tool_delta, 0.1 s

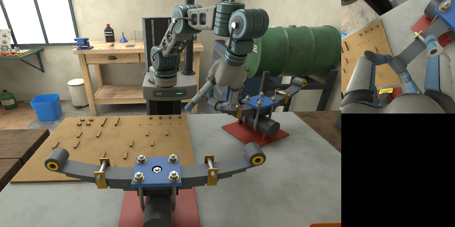R 148 293 638, -16 93 32, 41 36 -84, 36, tips 0 -33 157, 97 0 156, 0 22 155, -109 0 150. Base. Camera 487, -1 46 89, 100 2 0

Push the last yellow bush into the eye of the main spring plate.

R500506498499500500485t500530485i500500500m500469479r500500500 B500500500
